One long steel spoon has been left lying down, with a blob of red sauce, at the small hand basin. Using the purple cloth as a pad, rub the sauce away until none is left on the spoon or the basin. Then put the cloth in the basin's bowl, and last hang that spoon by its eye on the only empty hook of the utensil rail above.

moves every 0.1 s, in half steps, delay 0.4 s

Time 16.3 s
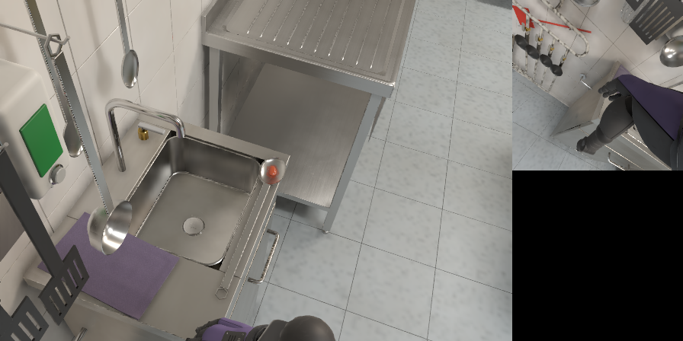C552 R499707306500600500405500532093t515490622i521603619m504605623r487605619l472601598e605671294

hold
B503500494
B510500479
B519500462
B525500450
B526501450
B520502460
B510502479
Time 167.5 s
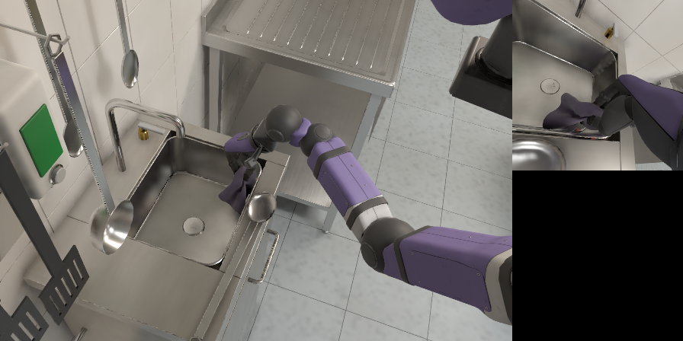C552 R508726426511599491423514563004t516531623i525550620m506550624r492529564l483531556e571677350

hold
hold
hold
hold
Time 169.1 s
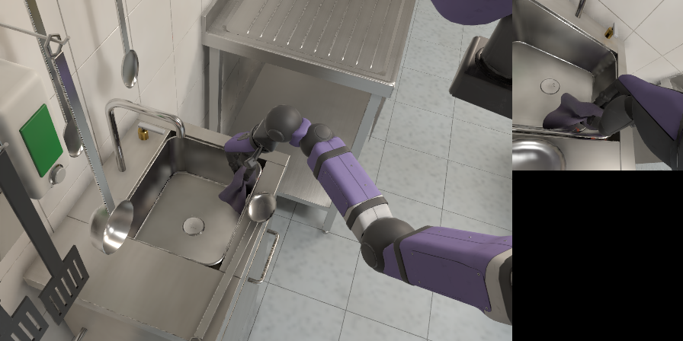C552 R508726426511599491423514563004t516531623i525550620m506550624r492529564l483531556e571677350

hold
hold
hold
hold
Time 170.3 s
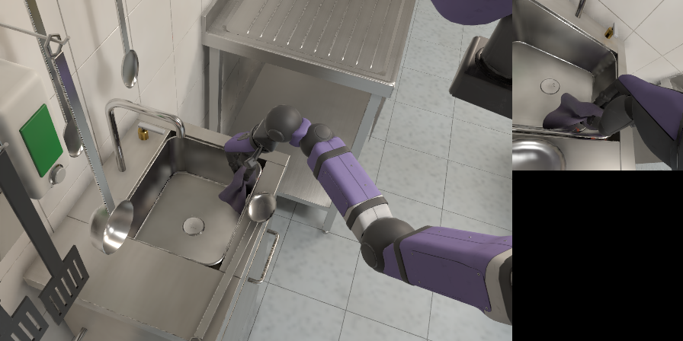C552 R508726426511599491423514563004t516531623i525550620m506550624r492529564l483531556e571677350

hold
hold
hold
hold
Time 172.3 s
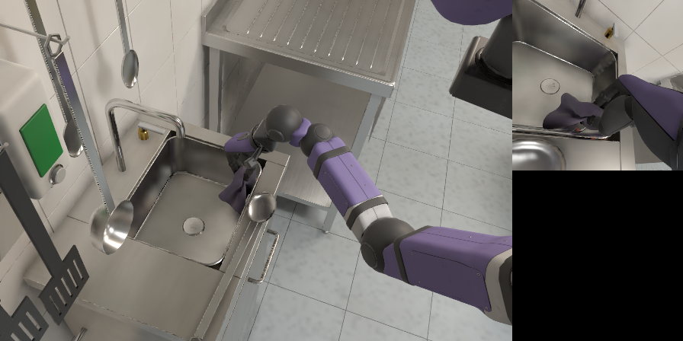C552 R508726426511599491423514563004t516531623i525550620m506550624r492529564l483531556e571677350

R501488501507510490500
R501490501507510490500
R501490499509510489500
R504488502509510486500
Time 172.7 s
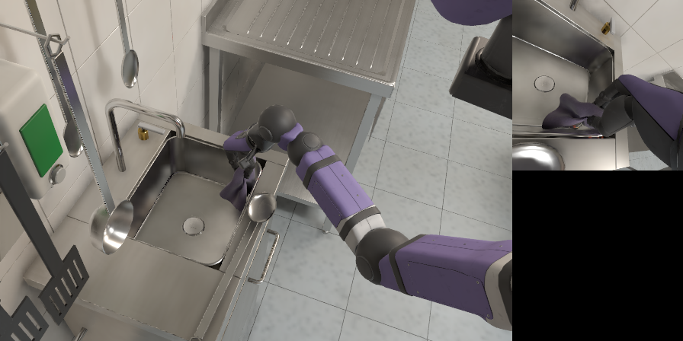C552 R508724427517598494429516568004t515531623i525549620m506550624r492529564l483531556e568679346

R503490497509512483500
R501486501510514482500
R501484501513518479500
R503480503515522475500
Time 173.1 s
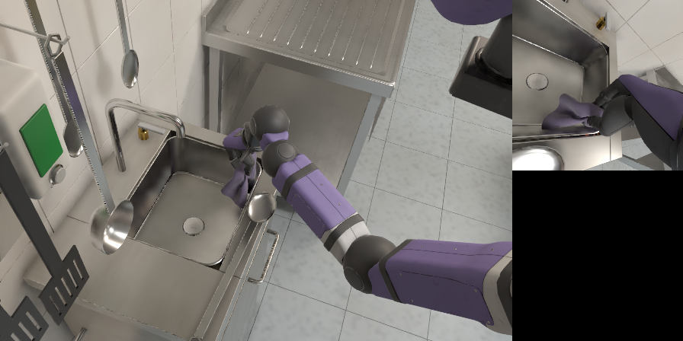C552 R509721427523597498435517574004t515531623i525549619m506550624r492529564l483531556e562679342

R501478501513522473500
R503476503515522475500
R504480502513518479500
R503486500509514483500
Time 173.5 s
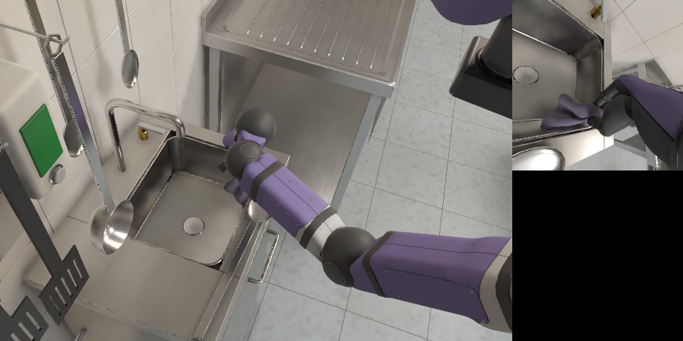C552 R510718427535594502447518582003t514531623i525549619m506550624r492529564l483531556e552673342

R501492501504508490500
Ri493485492
hold
hold
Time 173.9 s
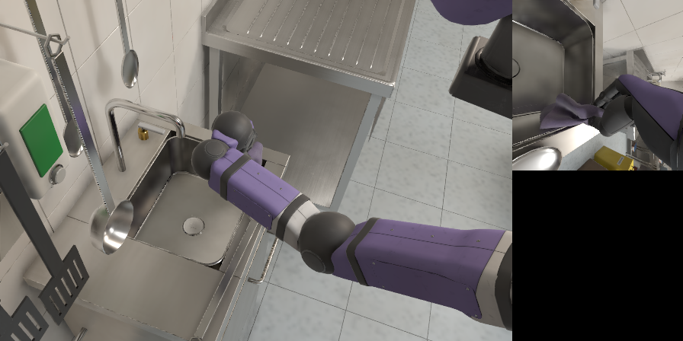C552 R511714428549587504462518591003t513531623i525548619m506550624r492529564l483531556e541664343

hold
hold
R500502500
R500514500e499512501
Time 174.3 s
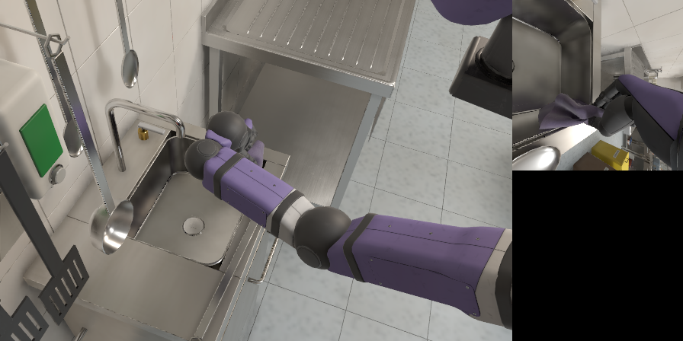C552 R512713428552586504465517592003t512531623i524548619m506550624r492529564l483531556e538661344

R500532500e499530501
R501546499e500542500
R500550500e501544499
R500546500e500542500
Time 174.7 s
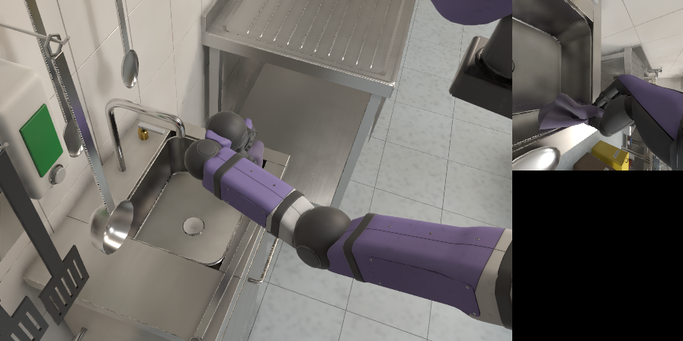C552 R511714428552586504464517592003t512531623i524548619m506550624r492529564l483531556e538661344

R500542500e500542500
R500542500e500540500
R500538500e499538501
R500534500e499538501
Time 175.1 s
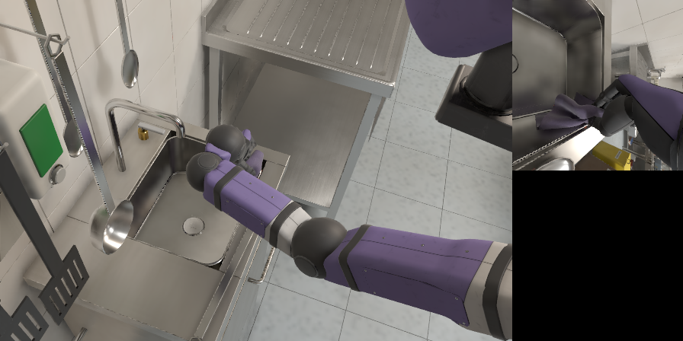C552 R512724428552586504464518592003t512531623i524548619m506550624r492529564l483531556e539669344

R500524500e496534501
R500512500e496518501
hold
hold
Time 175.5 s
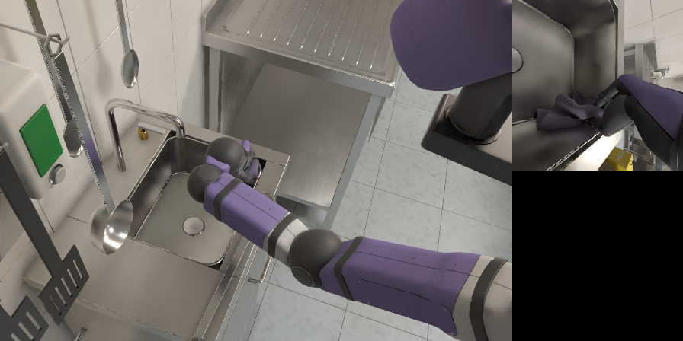C552 R512732428552586504464517592003t512531623i524548619m506550624r492529564l483531556e539677344

hold
hold
hold
hold
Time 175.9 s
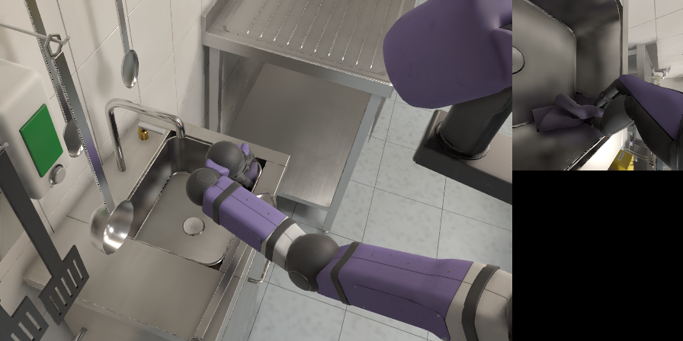C552 R511734428552586504464517592003t512531623i524548619m506550624r492529564l483531556e538682344

hold
hold
hold
hold
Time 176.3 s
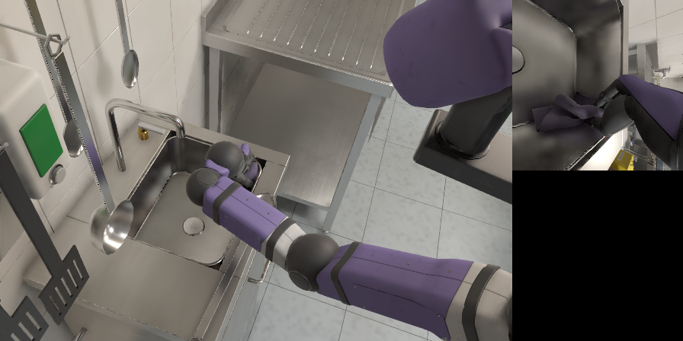C552 R511735428552586504464517592003t512531623i524548619m506550624r492529564l483531556e538682344

hold
hold
hold
hold
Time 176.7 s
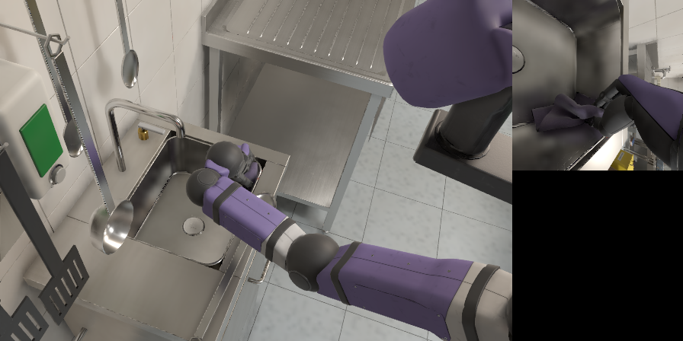C552 R511735428552586504464517592003t512531623i524548619m506550624r492529564l483531556e538682344

hold
hold
hold
hold
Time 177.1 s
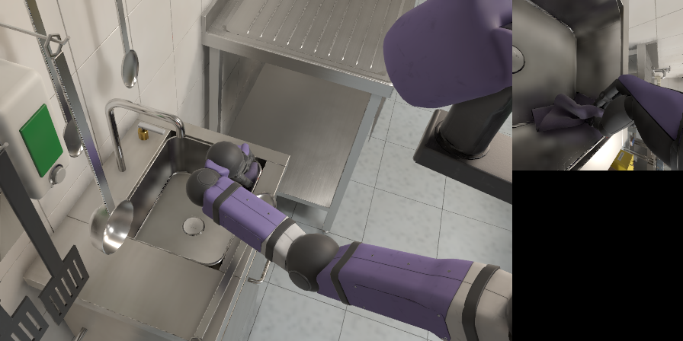C552 R511735428552586504464517592003t512531623i524548619m506550624r492529564l483531556e538682344

hold
hold
hold
hold
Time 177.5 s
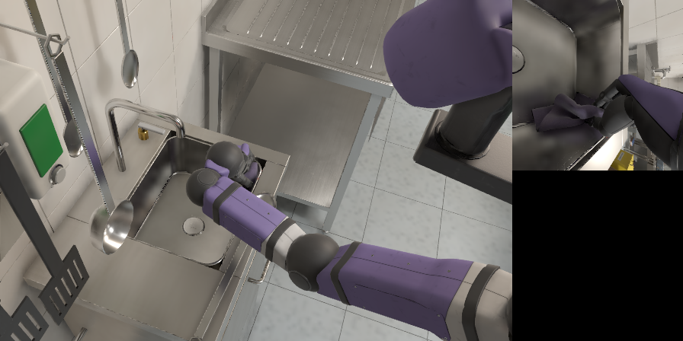C552 R511735428552586504464517592003t512531623i524548619m506550624r492529564l483531556e538682344

hold
R497518497
R493534496
R492544491
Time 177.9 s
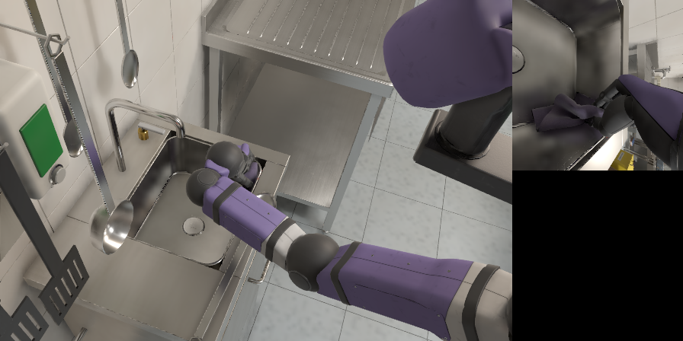C552 R511735428552586504464517592003t512531623i524548619m506550624r492529564l483531556e538682344

R487544493
R487546493
R487546493
R487544493
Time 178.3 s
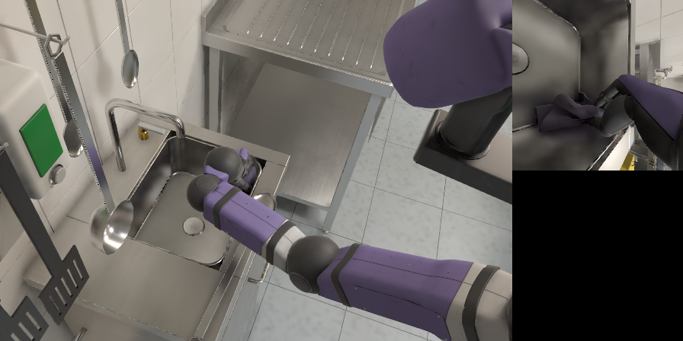C552 R511739427552585503465518592003t512531623i524548619m506550624r492529564l483531556e539683343

R489542494
R494536497
R501530501
R511520506
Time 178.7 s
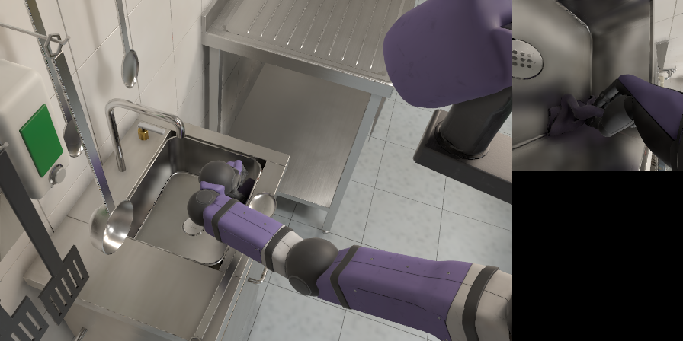C552 R508749425552585503465518592003t512531623i524548619m506550624r492529564l483531556e538683342

R515514507
R515510505
hold
hold
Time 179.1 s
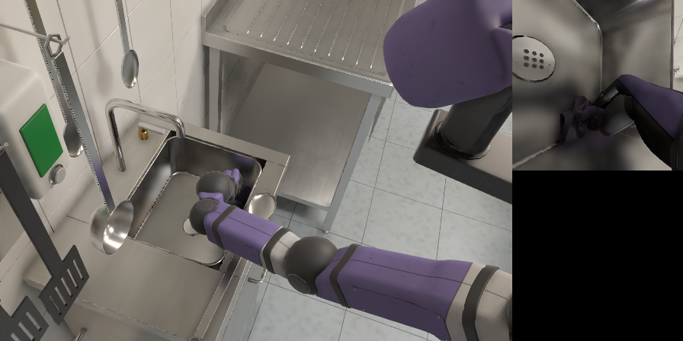C552 R507756425552585504465518592003t512531623i524548619m506550624r492529564l483531556e538682342

hold
hold
hold
hold
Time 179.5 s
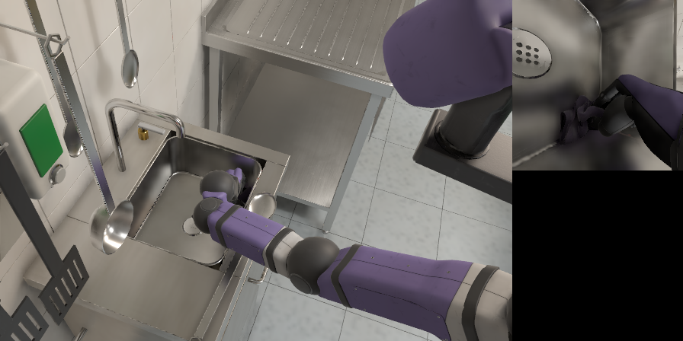C552 R508757426551586504465517592003t512531623i524548619m506550624r492529564l483531556e539683343

hold
hold
hold
hold
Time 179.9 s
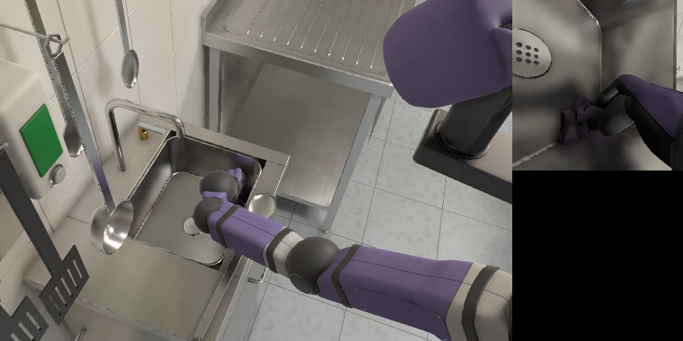C552 R508757426551586504465517592003t512531623i524548619m506550624r492529564l483531556e539683343

hold
R507508490
R507508485
R503508483
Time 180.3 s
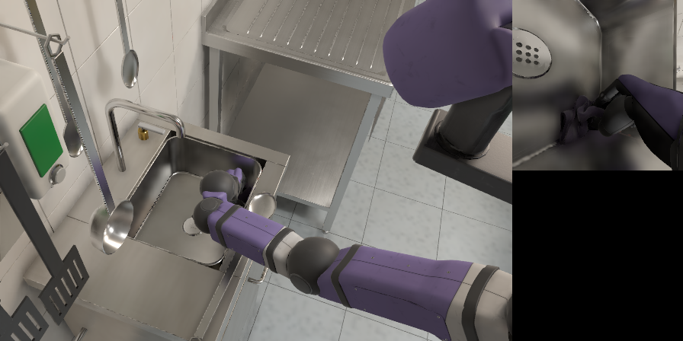C552 R508757426551586504465517592003t512531623i524548619m506550624r492529564l483531556e539683343

R499508484
R493508487
R492510491
R490508498
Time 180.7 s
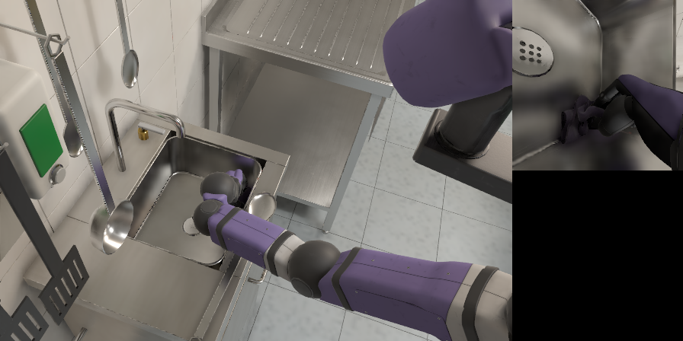C552 R509757425551586504465517592003t512531623i524548619m506550624r492529564l483531556e540685342

R491508505
R496508510
R500506511
R507506510
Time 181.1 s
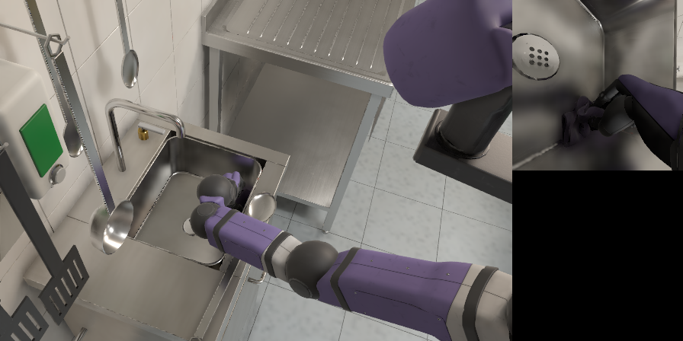C552 R507757424552586504465517592003t512531623i524548619m506550624r492529564l483531556e538684341

R513508510
R518508507
R520508500
R520508495
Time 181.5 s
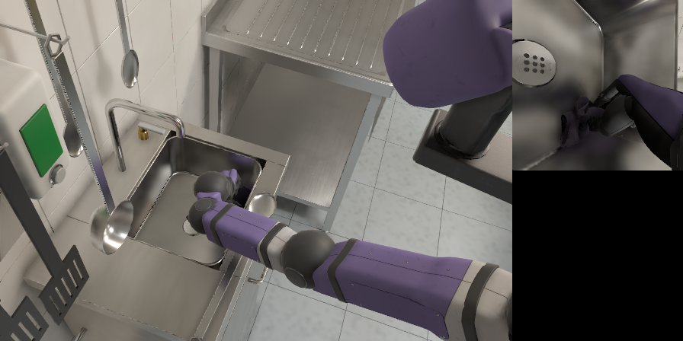C552 R505757426552586503465518592003t512531623i524548619m506550624r492529564l483531556e536679344

R517508489
R514508483
R509508480
R503510480
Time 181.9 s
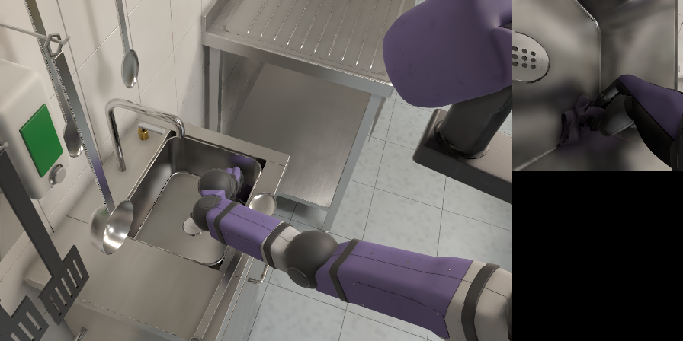C552 R507757428551586504465517592003t512531623i524548619m506550624r492529564l483531556e538681344

R498508483
R493508487
R489508491
R489508497
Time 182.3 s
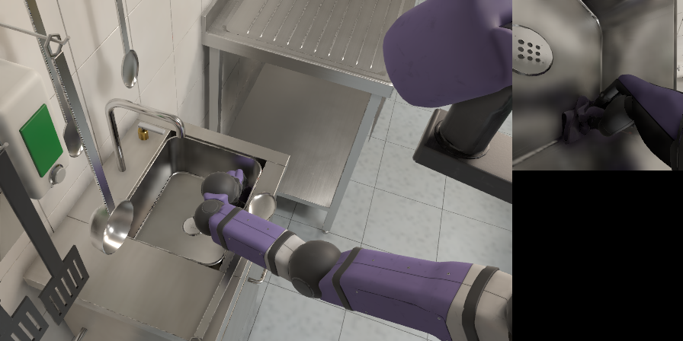C552 R509757425551586504465517592003t512531623i524548619m506550624r492529564l483531556e540685342

R490508504
R494506508
R500506511
R508508511
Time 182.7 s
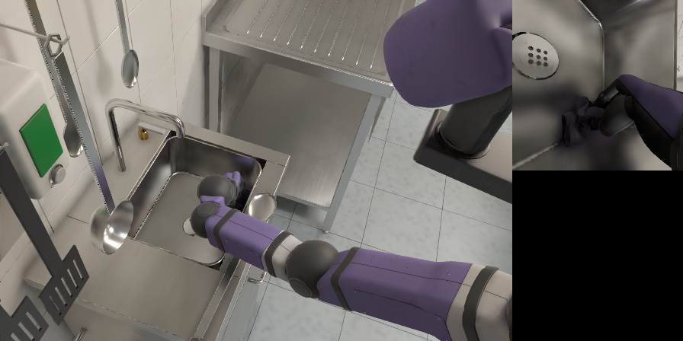C552 R507757424552586504465517592003t512531623i524548619m506550624r492529564l483531556e538684341

R513506510
R517508506
R520508500
R520508495
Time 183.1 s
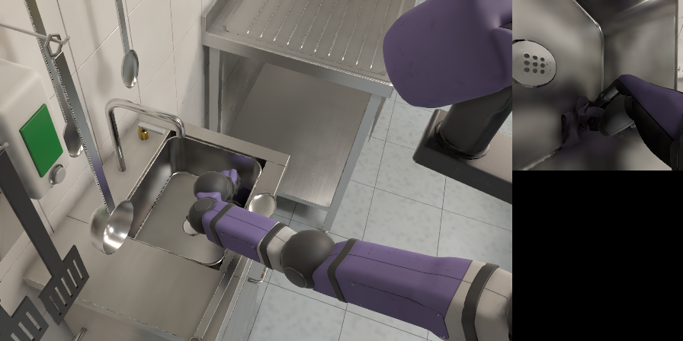C552 R505757426552586503465518592003t512531623i524548619m506550624r492529564l483531556e536679344

R519508490
R514508489
hold
hold
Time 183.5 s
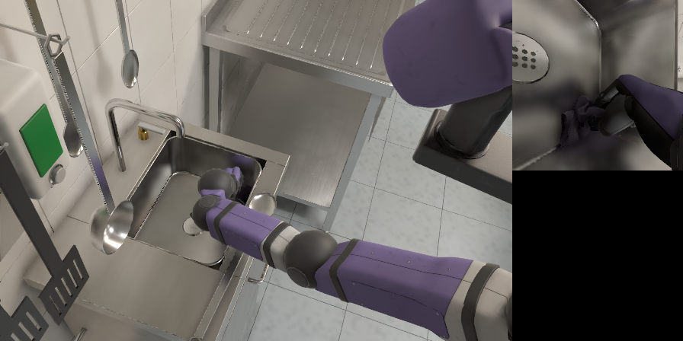C552 R508757428551586504465517592003t512531623i524548619m506550624r492529564l483531556e538681344

hold
hold
hold
hold
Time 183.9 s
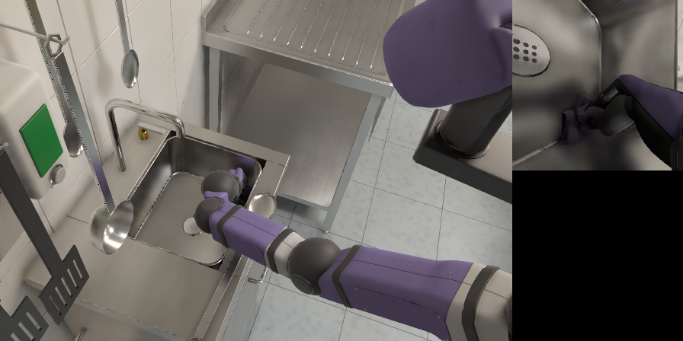C552 R509757427551586504465517592003t512531623i524548619m506550624r492529564l483531556e540684343

hold
R492506489498496504500
R475504480498492510500
R467502474495490513500
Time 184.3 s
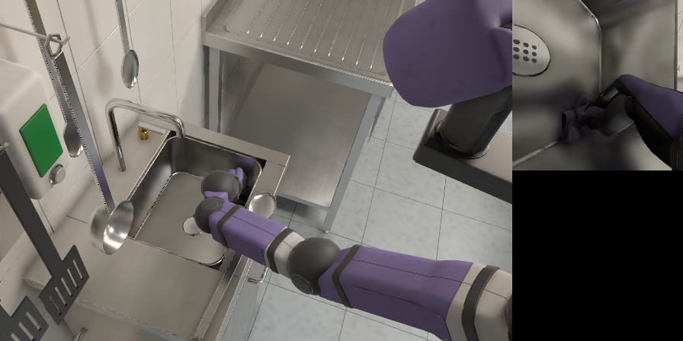C552 R509757427551586504465517592003t512531623i524548619m506550624r492529564l483531556e539684343

R462500475494490514500
R461498477495490515500
R460494472495490515500
R453486468495490518500m497478486
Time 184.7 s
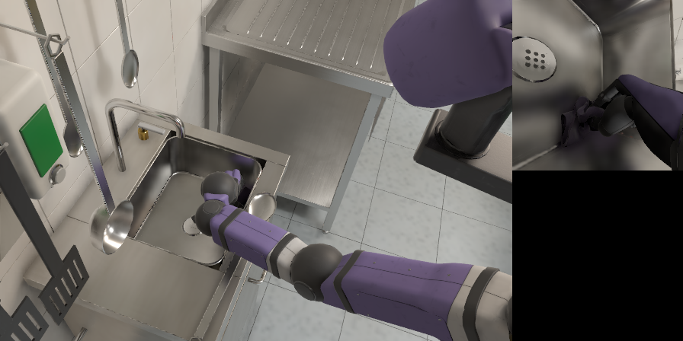C552 R505757425547588505461516590003t512531623i524548619m506550624r492529564l483531556e541686341

R444480465495490521500
R433470459495488524500
R427464456494488525500
R440468463495490521500
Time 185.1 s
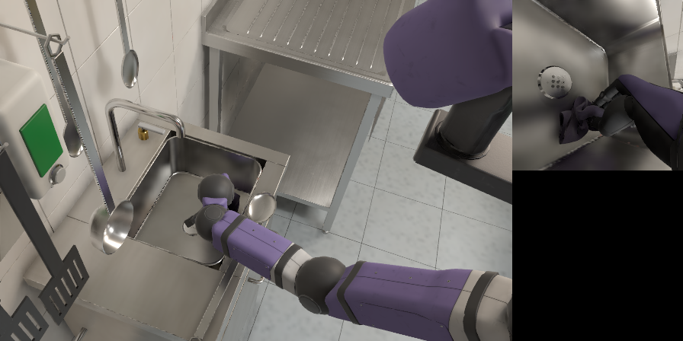C552 R496755419537593505453515587003t513531623i524549619m506550624r492529564l483531556e543691337

R459478475495494515500
R479488487
hold
hold
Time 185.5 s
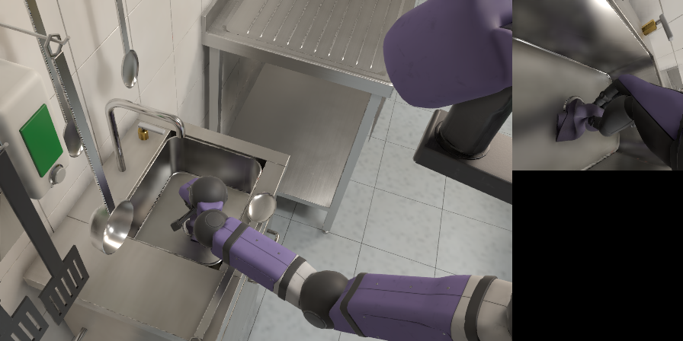C552 R482749411521598504444509582003t513532623i525549620m506550624r492529564l483531556e545695333

hold
hold
hold
hold
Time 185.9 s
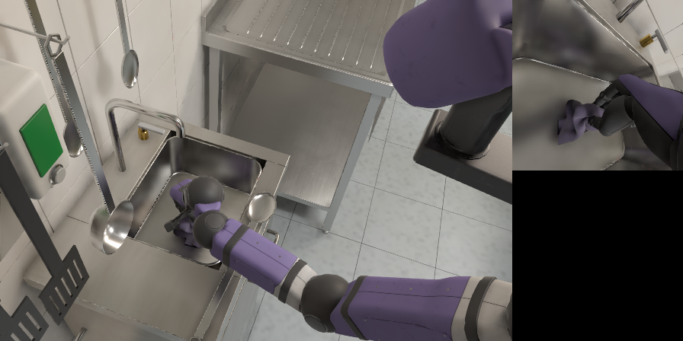C552 R478747408516599503442508581003t513532623i525549620m506550624r492529564l483531556e546696332

hold
hold
hold
hold
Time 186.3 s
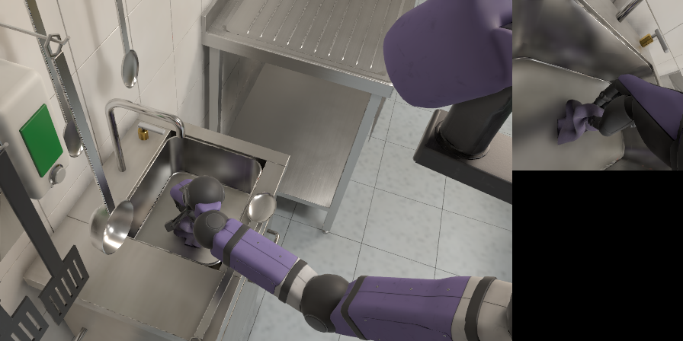C552 R478747408516599503442508581003t513532623i525549620m506550624r492529564l483531556e546696332

hold
hold
hold
hold
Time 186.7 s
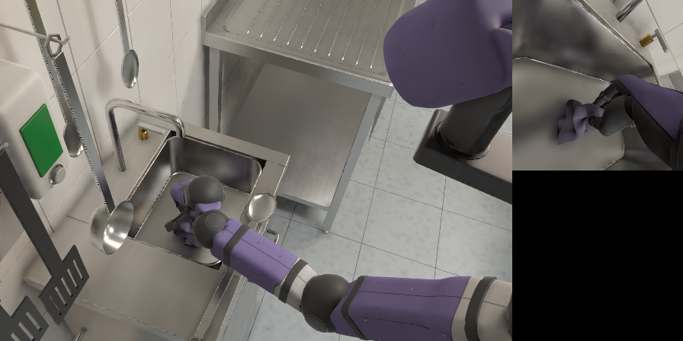C552 R478747408516599503442508581003t513532623i525549620m506550624r492529564l483531556e546696332

hold
hold
hold
hold
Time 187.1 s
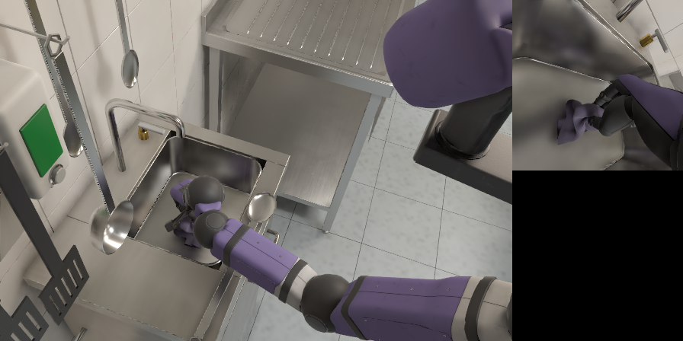C552 R478747408516599503442508581003t513532623i525549620m506550624r492529564l483531556e546696332

hold
hold
hold
hold
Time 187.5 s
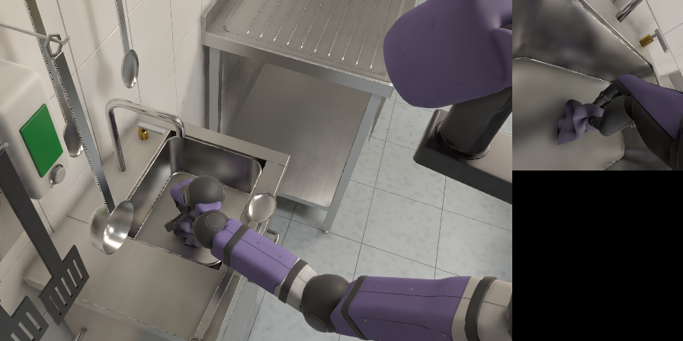C552 R478747408516599503442508581003t513532623i525549620m506550624r492529564l483531556e546696332

hold
hold
hold
hold
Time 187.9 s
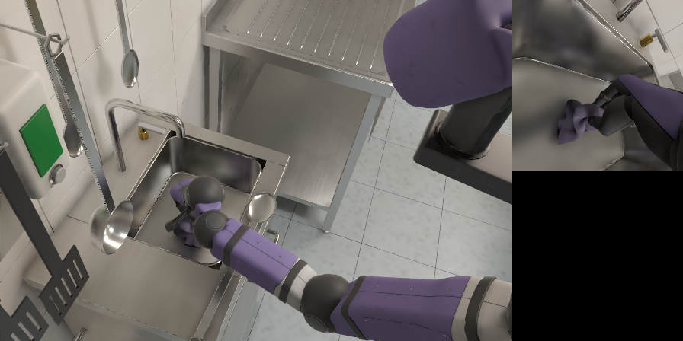C552 R478747408516599503442508581003t513532623i525549620m506550624r492529564l483531556e546696332

R514508492498498507500
R530516485498498513500
R547524477497500517500
R544522477497500520500
